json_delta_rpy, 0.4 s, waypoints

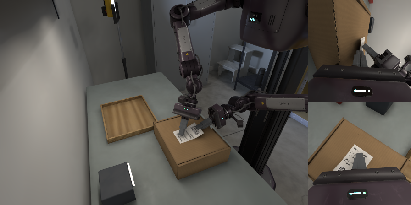R 511 74 101, 43 36 -83, 65 -76 0, 0. L 426 78 103, 94 1 -34, 34 0 94, 0. Base. Camera 775 568 647, -24 -79 -56, -94 33 -6

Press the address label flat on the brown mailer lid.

{"right": {"position": {"x": 0.0, "y": -0.5, "z": -3.1}}, "left": {"position": {"x": -0.1, "y": -0.5, "z": -0.1}, "rotation": {"roll": 0.1, "pitch": 0.2, "yaw": -0.2}, "grip": 0.11}, "base": {"forward": -0.2, "left": -0.2, "turn_left": 0.0}}
